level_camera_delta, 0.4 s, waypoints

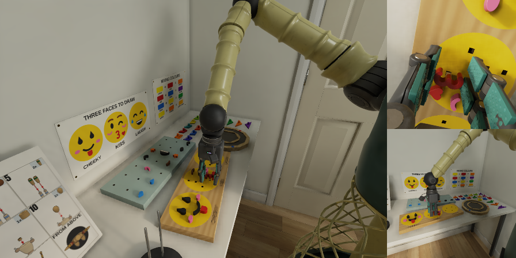R 61 452 544, -1 100 0, -96 -1 28, 38. Base. Camera 510, 0 43 90, 100 0 0

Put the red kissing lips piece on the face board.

R500508500501500500490 B500500500
